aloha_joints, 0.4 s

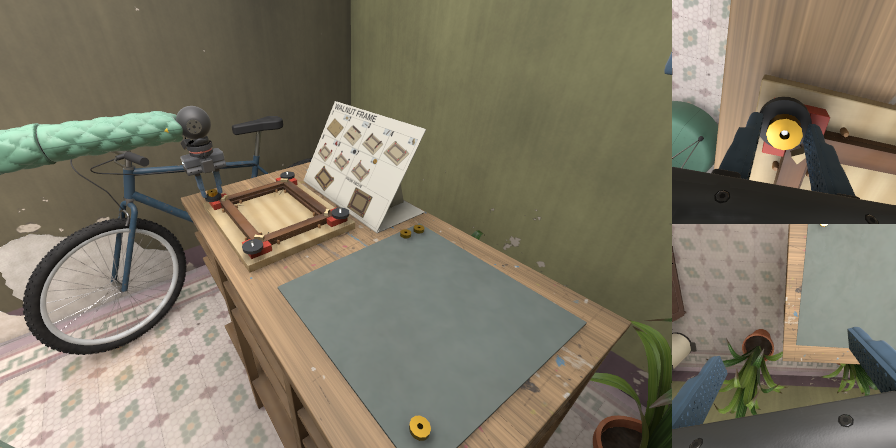R joints 126 60 -92 98 -67 115 -138, 678 -417 483, 0 0 -100, 0 100 0, 110. L joints 81 74 -81 102 -92 91 103, 721 546 71, 0 0 -100, 96 -27 0, 38. Torso joints 607. Base. Camera 284 -330 519, 64 55 -54, 64 -77 -3
[1.418, 1.286, -1.407, 1.787, -1.610, 1.590, 1.799, 0.35, 2.192, 1.052, -1.612, 1.712, -1.175, 2.008, -2.400, 1.00, 0.607, 0.000, 0.000, 0.000]

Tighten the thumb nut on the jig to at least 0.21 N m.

[1.409, 1.285, -1.398, 1.787, -1.612, 1.592, 1.553, 0.00, 2.191, 1.054, -1.612, 1.714, -1.176, 2.006, -2.400, 1.00, 0.609, 0.000, 0.000, 0.000]
